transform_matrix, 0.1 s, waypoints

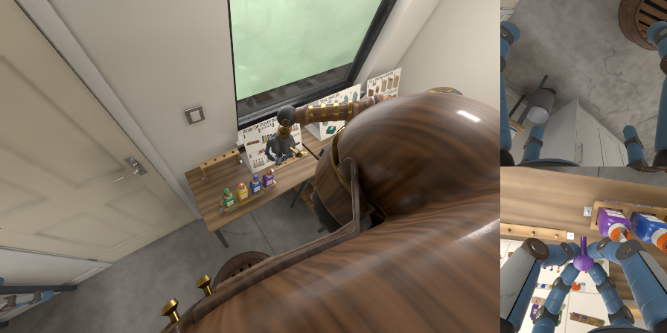R 451 -472 1020, 0 -1 -100, 68 73 0, 22, tips 0 -20 179, 20 0 179, 0 22 178, -22 1 178. L 366 514 1194, 0 0 -100, 0 -100 0, 195, tips 0 110 179, 110 0 179, 0 -110 179, -110 0 179. Base. Head -35 55. Camera 92 -41 1731, 47 -33 -82, -57 -82 0
right matrix: -0.735 0.678 0.004 0.451 0.678 0.735 -0.008 -0.472 -0.008 -0.003 -1.000 1.020; gripper: 0.022; thumb: 0.000 -0.020 0.179; index: 0.020 0.000 0.179; middle: 0.000 0.022 0.178; ring: -0.022 0.001 0.178
left matrix: 1.000 0.000 -0.001 0.366 0.000 -1.000 -0.001 0.514 -0.001 0.001 -1.000 1.194; gripper: 0.195; thumb: 0.000 0.110 0.179; index: 0.110 0.000 0.179; middle: 0.000 -0.110 0.179; ring: -0.110 0.000 0.179
base: 0.000 0.000 0.000
head: -0.607 0.963

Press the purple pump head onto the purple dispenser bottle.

right matrix: -0.694 0.720 -0.002 0.443 0.720 0.694 -0.002 -0.426 0.000 -0.003 -1.000 1.026; gripper: 0.008; thumb: 0.000 -0.007 0.172; index: 0.001 -0.001 0.169; middle: 0.001 0.005 0.169; ring: -0.007 0.000 0.169
left matrix: 1.000 0.001 -0.001 0.366 0.001 -1.000 -0.002 0.514 -0.001 0.002 -1.000 1.194
base: -0.001 0.000 0.000
head: -0.595 0.964
